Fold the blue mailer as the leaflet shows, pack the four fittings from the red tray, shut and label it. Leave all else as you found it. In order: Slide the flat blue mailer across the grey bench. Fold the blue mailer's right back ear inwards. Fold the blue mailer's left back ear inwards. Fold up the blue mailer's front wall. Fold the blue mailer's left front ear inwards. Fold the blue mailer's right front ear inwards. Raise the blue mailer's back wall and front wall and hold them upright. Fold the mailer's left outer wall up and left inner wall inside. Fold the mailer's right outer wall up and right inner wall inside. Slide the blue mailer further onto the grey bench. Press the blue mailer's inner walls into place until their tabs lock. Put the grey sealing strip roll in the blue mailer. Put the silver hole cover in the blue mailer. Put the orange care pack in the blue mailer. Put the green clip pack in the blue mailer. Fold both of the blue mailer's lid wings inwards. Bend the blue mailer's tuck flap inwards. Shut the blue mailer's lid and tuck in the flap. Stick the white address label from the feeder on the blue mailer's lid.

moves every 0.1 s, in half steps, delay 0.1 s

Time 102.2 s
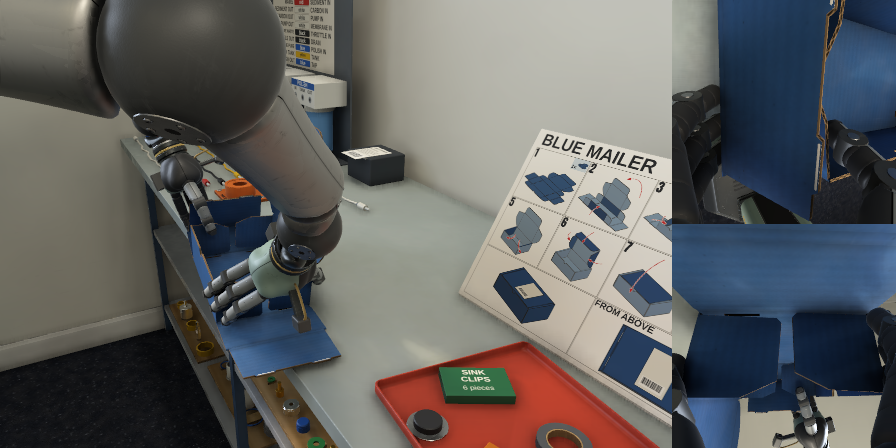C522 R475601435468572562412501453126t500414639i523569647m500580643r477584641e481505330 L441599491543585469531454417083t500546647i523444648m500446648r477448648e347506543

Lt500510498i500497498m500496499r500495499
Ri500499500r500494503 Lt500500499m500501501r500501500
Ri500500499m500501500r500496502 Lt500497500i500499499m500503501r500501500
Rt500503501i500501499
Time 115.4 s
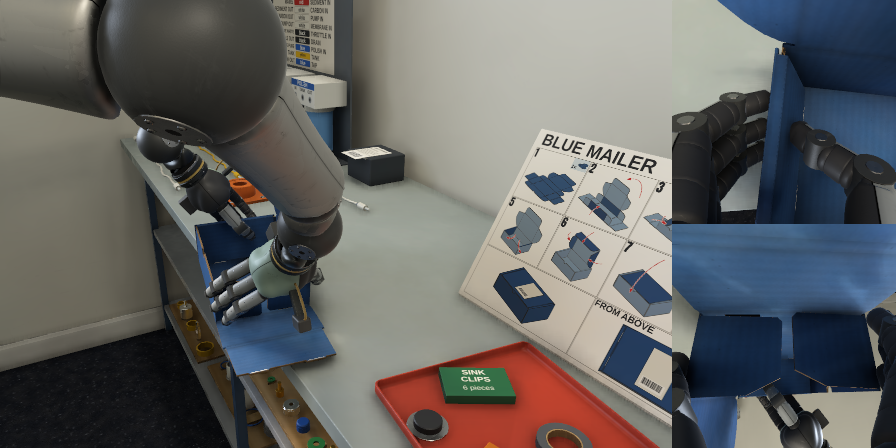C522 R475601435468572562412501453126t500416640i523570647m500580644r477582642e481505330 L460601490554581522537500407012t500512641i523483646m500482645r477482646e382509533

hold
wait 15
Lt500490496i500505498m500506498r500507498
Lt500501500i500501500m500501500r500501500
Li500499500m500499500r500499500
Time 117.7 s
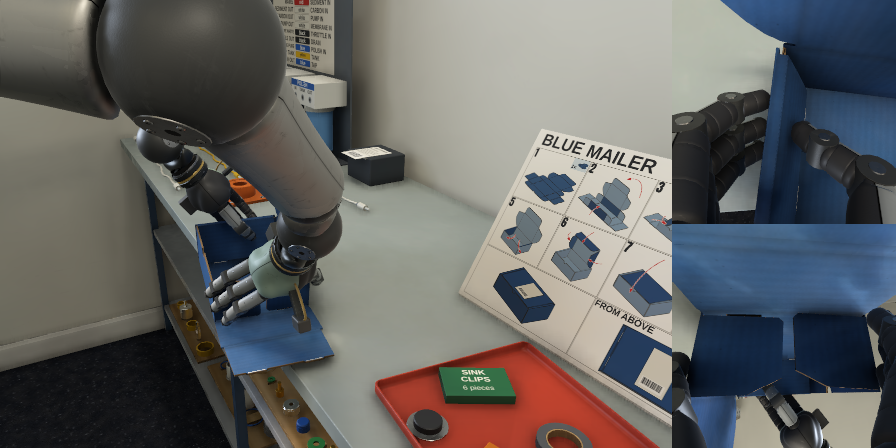C522 R475601435468572562412501453126t500416640i523570647m500580644r477582642e481505330 L460601490555581522537500407017t500515642i523481646m500480646r477480646e382509533

Rt500502501i500508497r500498501 L498508499t500499500
L498512499m500500499
Rt500501501 L497516501r500501499
L497512501
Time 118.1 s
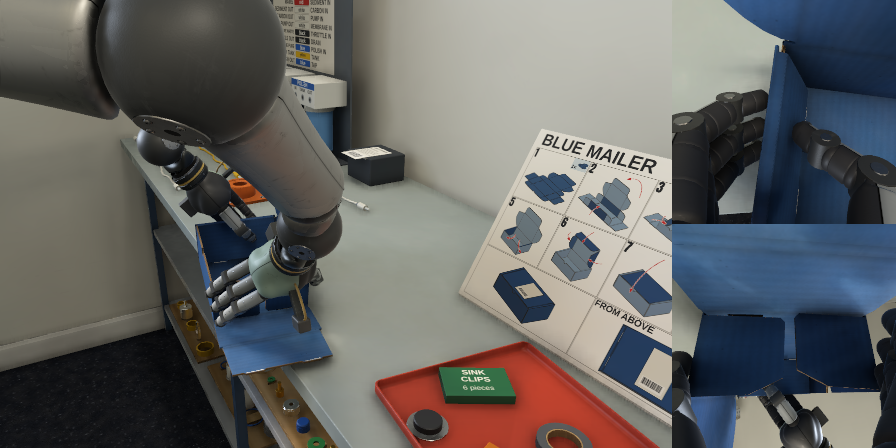C522 R475601435468572562412501453126t500418641i523579644m500579644r477581643e481505330 L460602489555581522537500407018t500515641i523480646m500480646r477479646e382510533

Rr500498501 L497506501
hold
Lt500498500m500501500r500502500
Lt500507504i500502501m500497502r500498501
Li500504501
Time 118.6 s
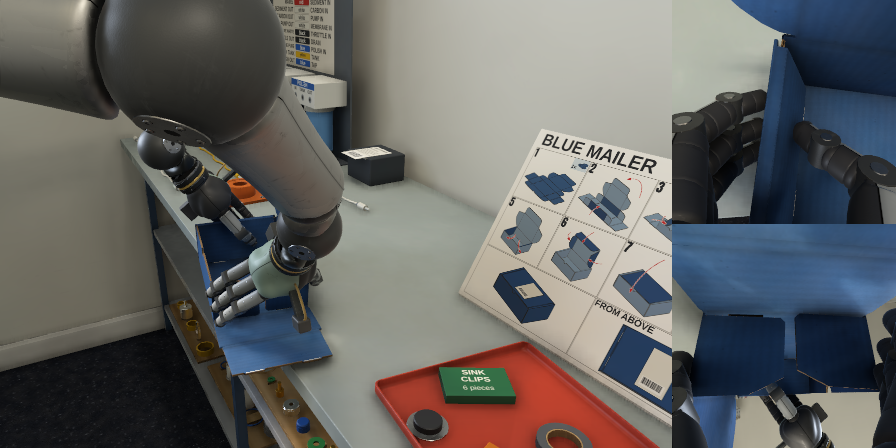C522 R475601435468572562412501453126t500418642i523579644m500579644r477580643e481505330 L460604489555581522537500407019t500516642i523480646m500479645r477479646e382511533

hold
Lt500495498i500501499m500503499r500503499
Lt500482493i500505497m500509497r500509498
Lt500472486i500511495m500515495r500514495
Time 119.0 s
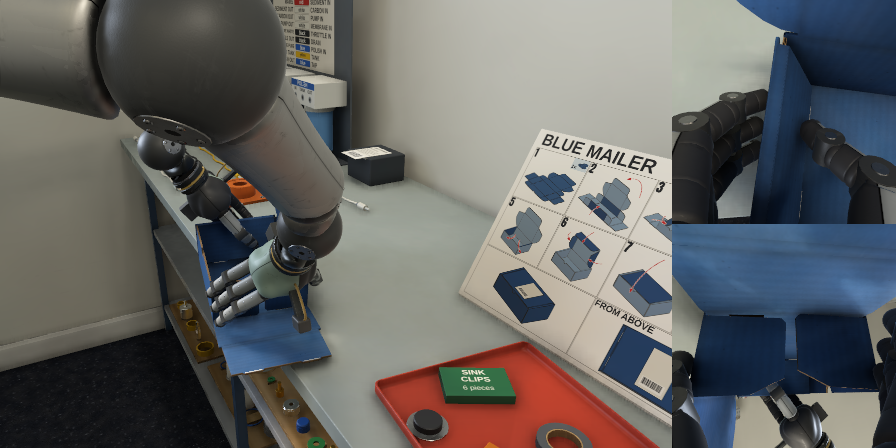C522 R475601435468572562412501453126t500419642i523579644m500579644r477580643e481505330 L460604490555581522537500407025t500521645i523481647m500478646r477479646e382511533

Lt500474487i500513495m500513496r500514496
Li500515495m500514496r500515495
hold
hold
hold
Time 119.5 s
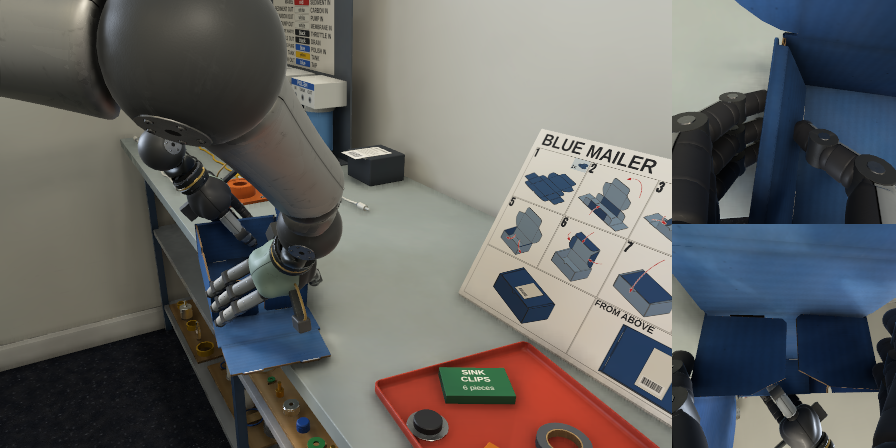C522 R475601435468572562412501453126t500419642i523579644m500579644r477580643e481505330 L460604490555581522537500407016t500515643i523482646m500481646r477481646e382511533

L498496499
hold
L498496499
L496496498
hold
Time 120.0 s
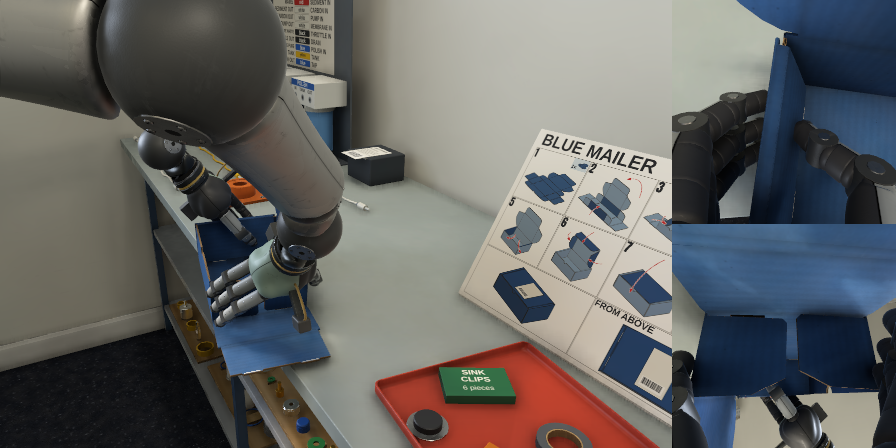C522 R475601435468572562412501453126t500419642i523579644m500579644r477580643e481505330 L460604490555581522537500407016t500515643i523482646m500481646r477480646e382511533

L498498499
hold
R498498499t500498499i500502499m500502499r500501500
R500494491t500495497i500505497m500505497r500505497
R501486480t500492494i500508494m500508494r500509493
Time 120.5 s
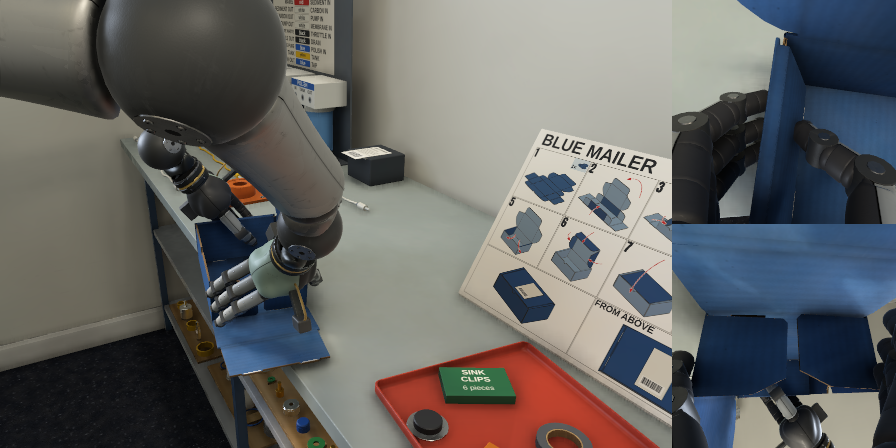C522 R475601434468572562412501453126t500418642i523580643m500580643r477581643e481505330 L460604490555581522537500407016t500515643i523483646m500482646r477481646e382510533

R503476463t500493495i500507495m500507495r500507495
R504470448
R501466428t500497498
R494470411
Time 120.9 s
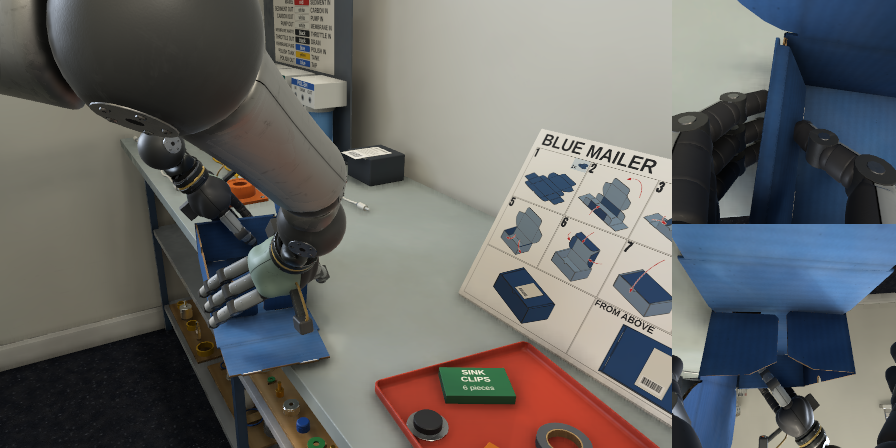C522 R476596426468572562412502453126t500412637i523587638m500587638r477588638e479502322 L460604490555581522537500407016t500515643i523483646m500482646r477481646e382511533

R481484402
R470500406
R477504441
R491500482
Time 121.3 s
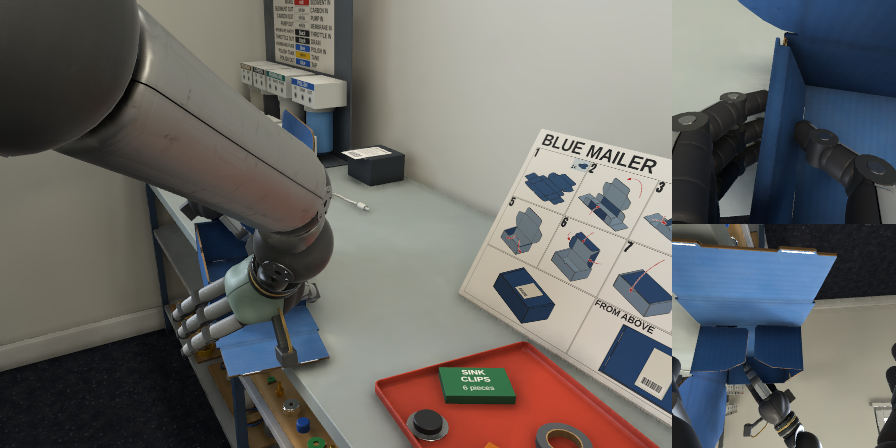C522 R472593405469572562412502453126t500411636i523588638m500588638r477588638e469499304 L460604489555581522537500407016t500515643i523483646m500482646r477481646e382511533

hold
hold
hold
hold
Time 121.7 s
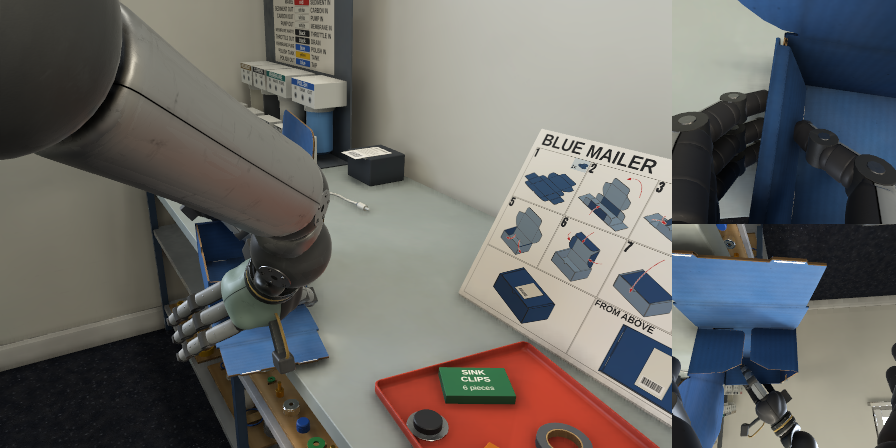C522 R472594405468572562412502453126t500411636i523588638m500588638r477588638e468499302 L460604490555581522537500407016t500515643i523483646m500482646r477480646e382511533

Rr500499500
Rt500504503i500496503m500496503r500496503
Rt500509506i500491506m500491506r500491506
Rt500512508i500488508m500488508r500488508
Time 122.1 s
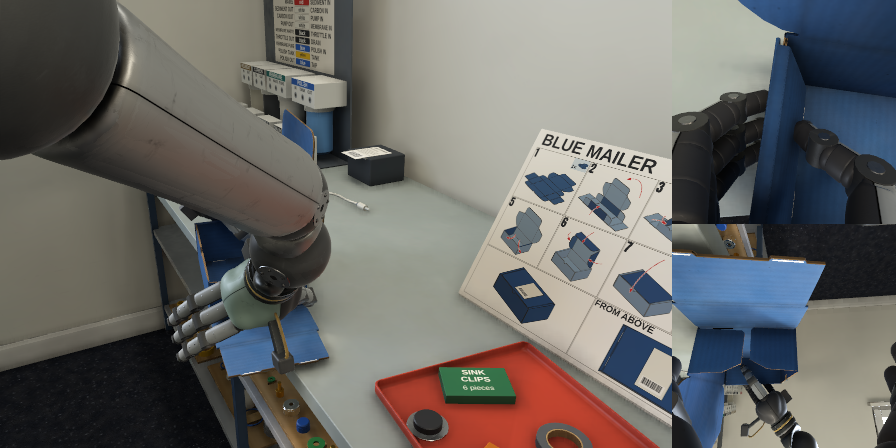C522 R472593405468572562412502453126t500412637i523586639m500586639r477586639e468499302 L460604490555581522537500407016t500515643i523483646m500482646r477481646e382511533

Rt500511506i500489506m500490506r500489506
Rt500508504i500493504m500493504
Rt500504502
Rr500499501
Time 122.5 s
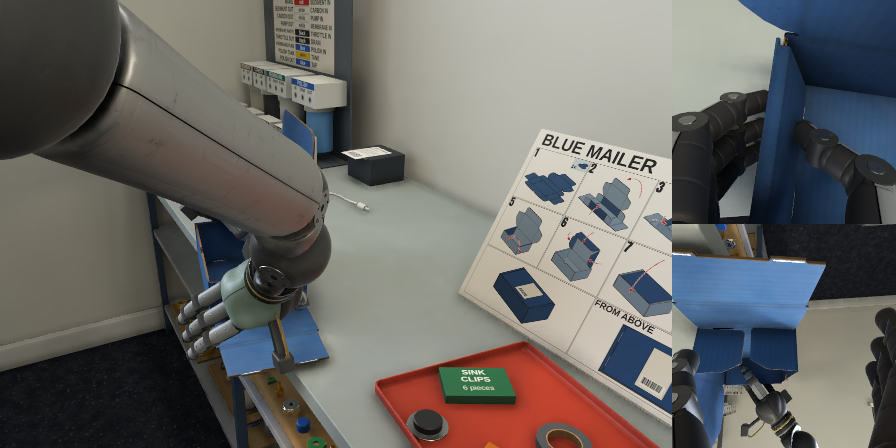C522 R472593405468572562412502453126t500423644i523575646m500575646r477575646e468499302 L460604490555581522537500407016t500515643i523483646m500482646r477481646e382511533

hold
R491504486501496489500t500504500i500496500m500496500r500495500
R480510465502488465500t500508500i500493500m500493500r500491500
R474514450502484449500t500510500i500490500m500491500r500489500e448514439
R473514448502482445500t500511500i500490500m500490500r500490500
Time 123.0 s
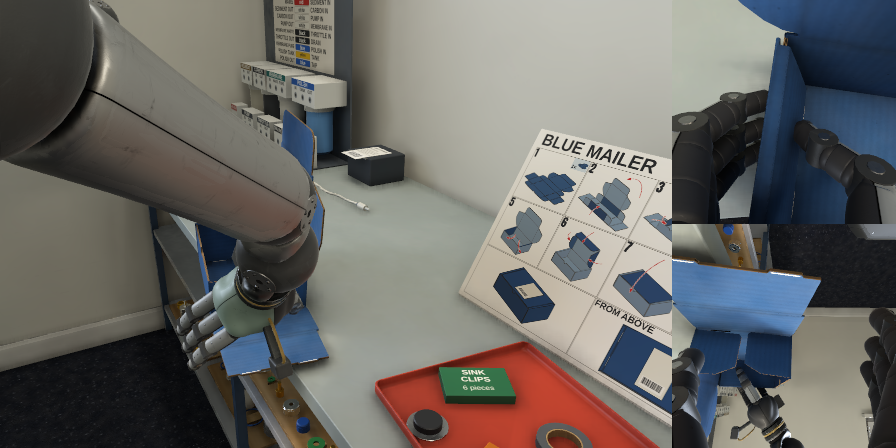C522 R470595401474575561415513449125t500428645i523570647m500570647r477569647e465499297 L460604490555581522537500407016t500515643i523483646m500482646r477480646e382511533

R474516446501482446500t500509500i500490500m500490500r500490500
R475514449504482445500t500508500i500490500m500489500r500490500
R477516450504482445500t500507500i500489500m500489500r500489500
R478516448502482445500t500506500i500489500m500489500r500489500
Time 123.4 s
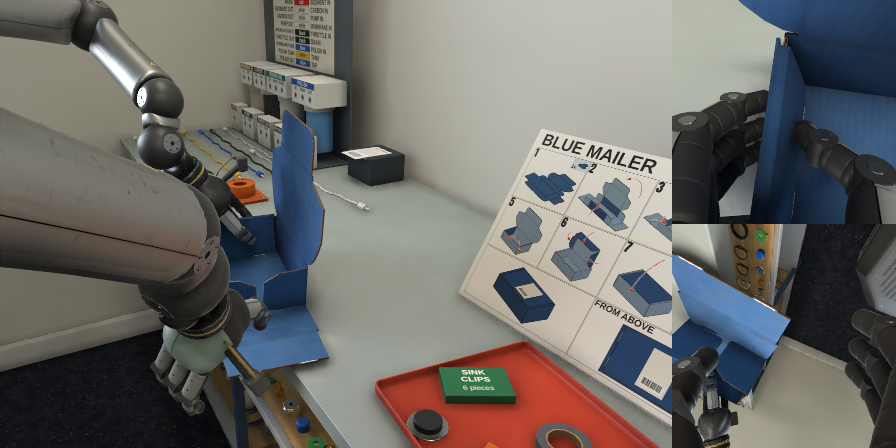C522 R466599390499579561435546440101t500439645i523557647m500557647r477556647e451502283 L460604489555581522537500407016t500515643i523483646m500482646r477481646e382511533

R480514451501482446500t500507500i500489500m500489500r500488500
R484516458502482449500t500508500i500489500m500489500r500488500e463494476
R492524469500484453500t500509500i500489500m500489500r500489500e493500496
R502536488493486461500t500509500i500495500m500496500r500495500e527518517
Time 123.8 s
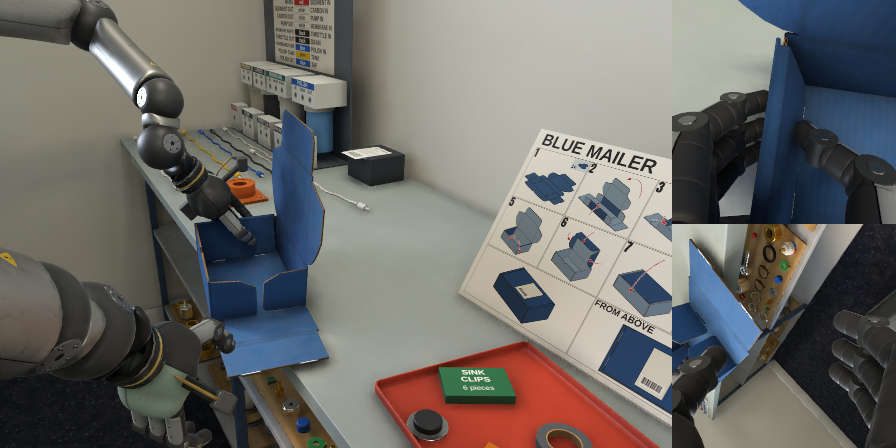C522 R463602379522574564467567434080t500446645i523544647m500544647r477543647e437501275 L460603489555581522537500407016t500515643i523483646m500482646r477481646e382510533

R509546505492488469500t500510500i500495500m500495500r500496500e544538532
R511552514493490474500t500510500i500496500m500496500e549552539
R507562522498492478500t500510500e547566545
R508572533505494487500t500502499i500497499m500497499r500497499e543578552
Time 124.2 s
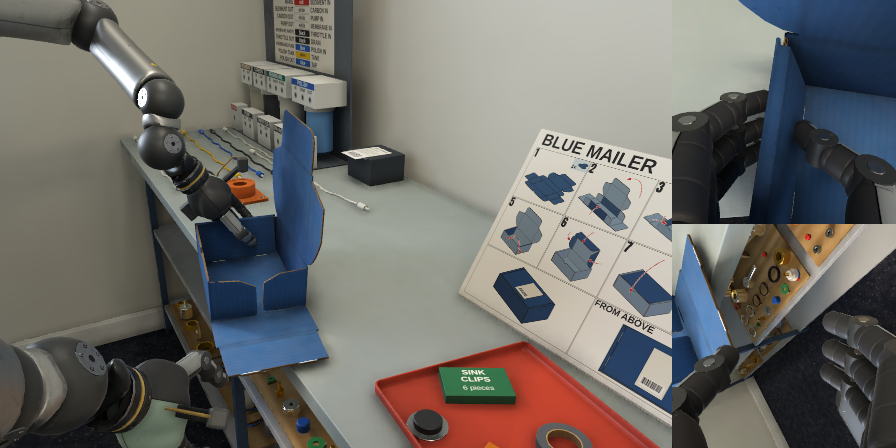C522 R465612379535570563491569428063t500456646i523537647m500537647r477536647e445508280 L460604490555581522537500407016t500515643i523483646m500482646r477481646e382511533

R509560548t500511498i500492499m500492499r500492499
R511526562t500502500i500500499m500499500r500499500
R508502554t500505499i500499500m500499500r500499500
R502496526t500499500i500503500m500503500r500504500
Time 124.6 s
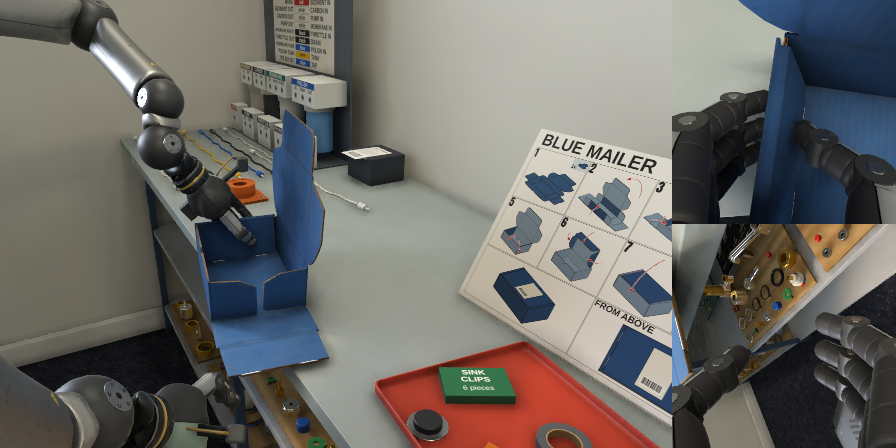C522 R468624389537566565497571430050t500464645i523532646m500532646r477531646e453522291 L460604489555581522537500407016t500515643i523483646m500482646r477481646e382511533

R499496506501500498500t500499500r500503500
Rm500502500
hold
R506494501500498500500
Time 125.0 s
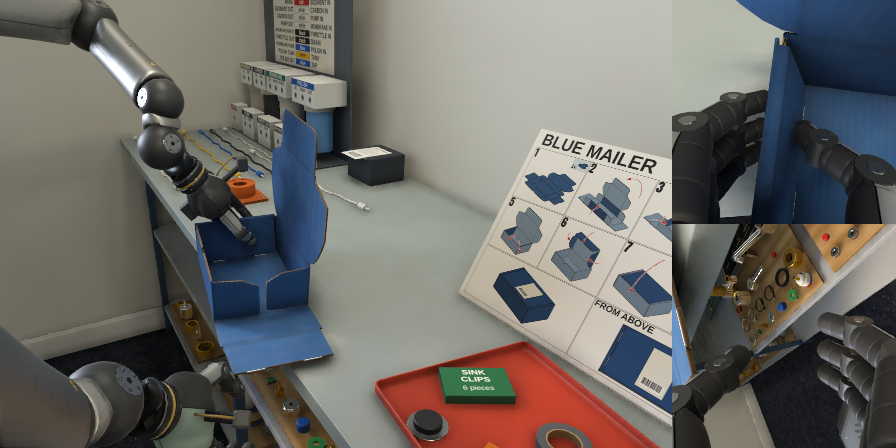C522 R468624392538566565497571430053t500464645i523534646m500534646r477535646e454523292 L460604490555581522537500407016t500515643i523483646m500482646r477481646e382511533

R520488506500496500500 Lt500476487r500513496
R522468509497494501500
R510440507496494500500
R499422511495490497500t500499500
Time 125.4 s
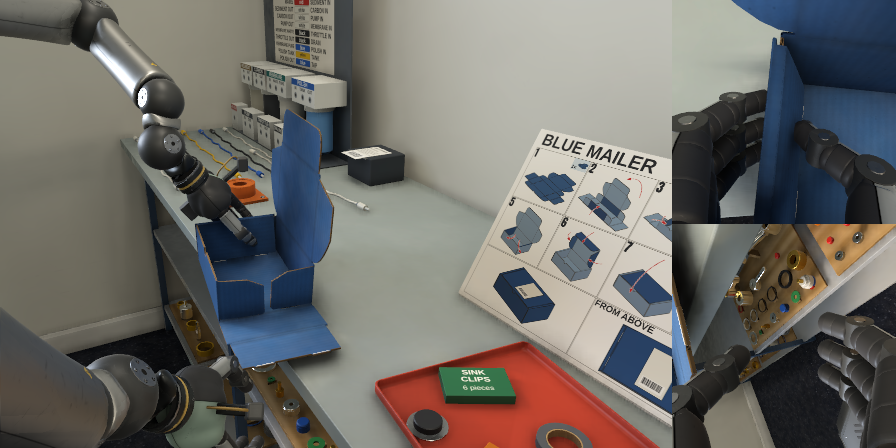C522 R472621393536566566499571429053t500464645i523534646m500535646r477535646e455520291 L460604490555581522537500407016t500515643i523482646m500482646r477482646e382511533

R497418523492484494500
R499420536492478489500
R499424545493474487500t500498501
R504436549498470487500
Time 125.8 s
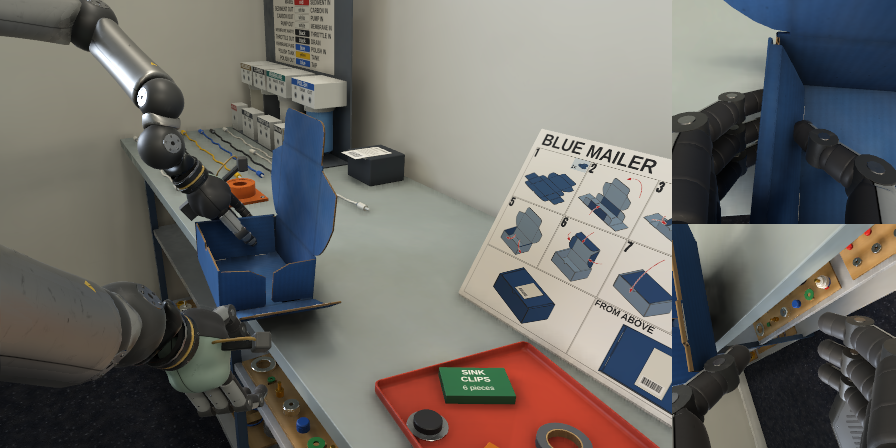C522 R471604398532568566511567426053t500464645i523534646m500535646r477535646e452512287 L460604490555581522538500407016t500515643i523481647m500481646r477482646e382511533

R507456547502468492500
R511470544505468496500
R509474543505468496500e526494523 Li500517494r500511497
R506478532505474496500e523492521
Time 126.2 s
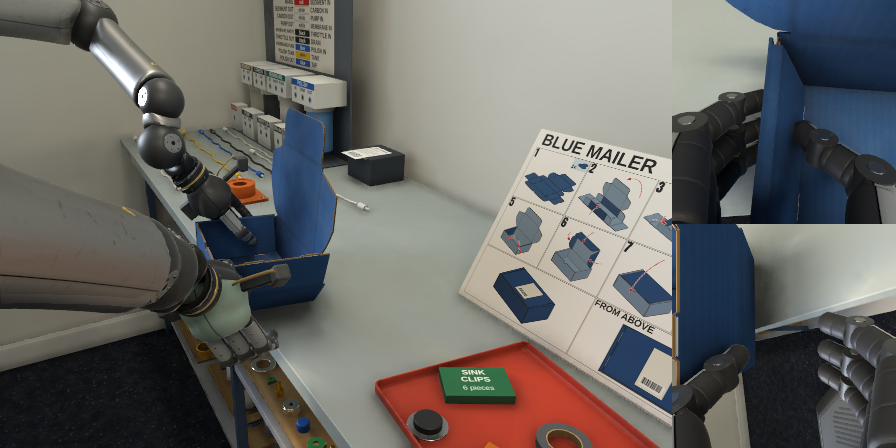C522 R473593408520566572533565432054t500463645i523534646m500535646r477535646e455509288 L460604490554581522538500407016t500515643i523481647m500481646r477482646e382511533

R501488516
hold
hold
Rt500500499
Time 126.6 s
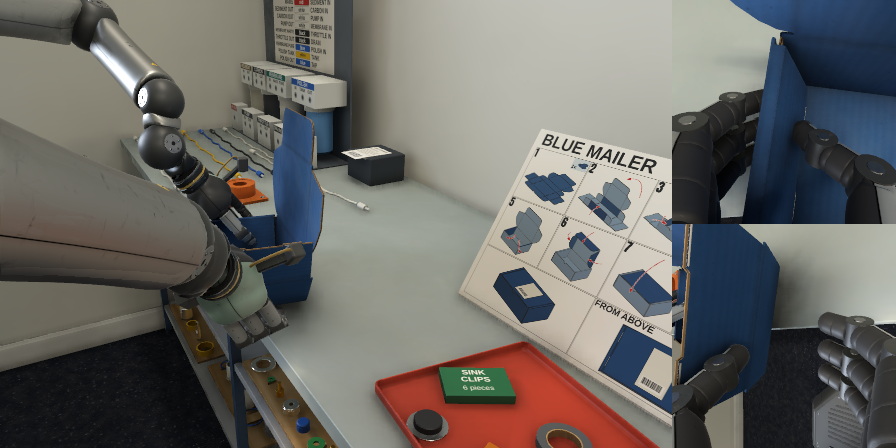C522 R473590412513564576541566437054t500463646i523534646m500535646r477535646e458508291 L460604490554581522537500407016t500515642i523482647m500481646r477481646e382510533

hold
R499500502
R499500502 Lt500477488i500516494r500514495
R499500502
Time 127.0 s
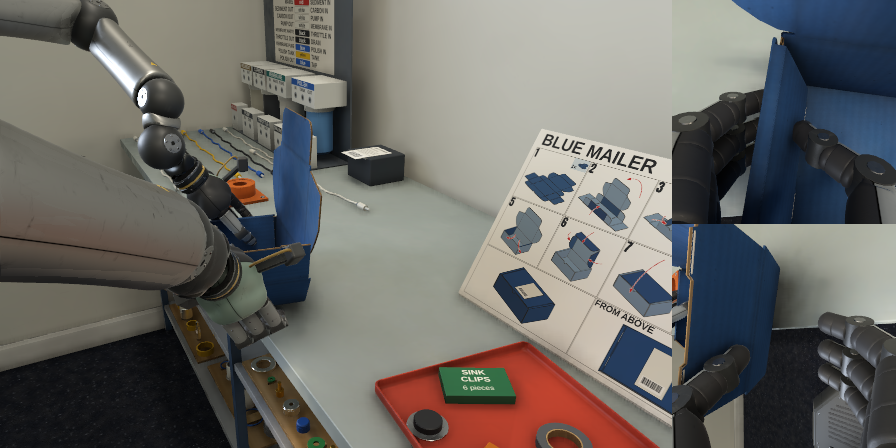C522 R474591412513564576541566437053t500464645i523534646m500535646r477535646e458508291 L460604490555581522537500407016t500514642i523482647m500481646r477481646e382510533

Rt500499500
hold
hold
R505490525495498493500
R514482548490496488500
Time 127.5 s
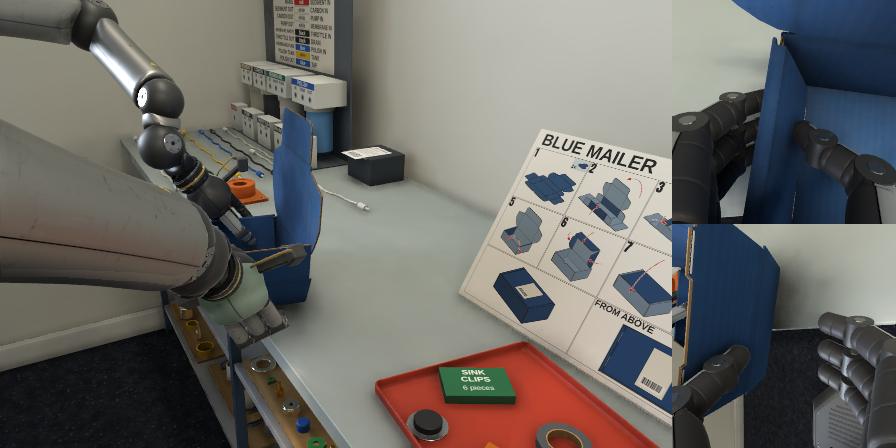C522 R474591413513565575542565437053t500464645i523534646m500535646r477535646e458508291 L460604490555581522537500407016t500515642i523482647m500481646r477481646e382510533

R516480556488496485500
R517480558488498485500
R513482557487498486500
R512484556487498486500t500498501
